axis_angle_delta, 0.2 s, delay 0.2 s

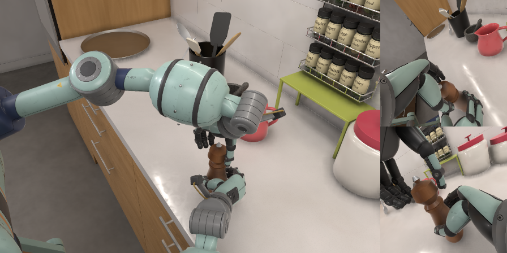R 584 -29 997, 14 85 -50, 99 -16 1, 46, tips 15 15 124, 22 75 126, 4 78 125, -13 74 122. L 582 -28 1085, 0 1 -100, -1 -100 -1, 63, tips 15 -8 125, 21 -86 126, 4 -86 126, -12 -86 122. Camera 226 -494 1636, 40 67 -63, 86 -51 0

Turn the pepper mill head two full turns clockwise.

right position: 0.0 0.0 0.0; rotation: 0.26 -0.88 0.39 0.1; gripper: 3.2; thumb: 0.1 3.7 -1.1; index: -0.2 -2.1 -0.5; middle: 0.0 -1.1 -0.2; ring: 0.1 -0.6 -0.1
left position: 0.0 0.0 -0.1; rotation: 0.05 0.09 -0.99 0.5; gripper: 3.7; thumb: 0.0 -1.4 0.0; index: 0.0 1.4 0.0; middle: 0.0 1.5 0.0; ring: 0.0 1.5 0.0
